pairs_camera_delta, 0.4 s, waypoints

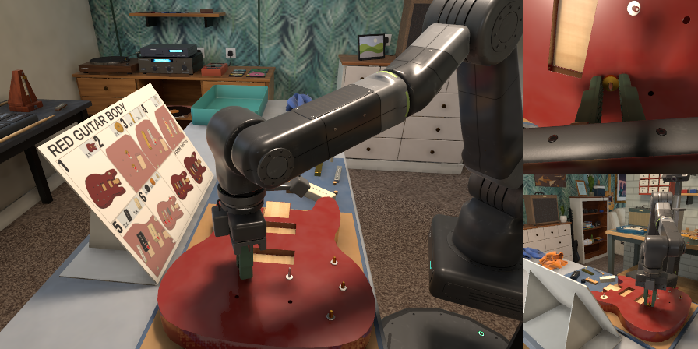R -28 149 566, 0 89 47, 24 45 -86, 17. Camera 471, 0 -88 -47

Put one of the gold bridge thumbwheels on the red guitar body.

position x=+0 y=-1 z=+1 rotation rx=+0.1 ry=+27.7 rz=+14.5 grip=-17
